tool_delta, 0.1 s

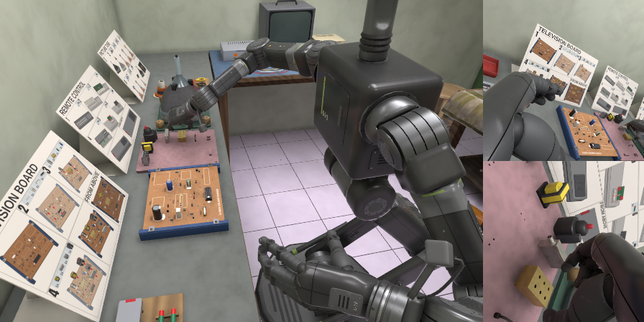R -249 631 1074, -9 82 57, -99 0 -15, 34, tips 15 13 125, 15 81 126, 6 43 74, -10 40 66, -22 39 60. L 91 404 325, -23 27 93, 97 7 22, 96, tips 15 12 123, 21 -106 124, 4 -106 125, -13 -107 122, -28 -104 102. Base. Camera 685, 0 60 80, 100 1 0

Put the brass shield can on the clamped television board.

R502500510500499501500t500500500i500500500m500500499r500500499l500500500 L500500500t500500500i500500500m500500500 B500500500
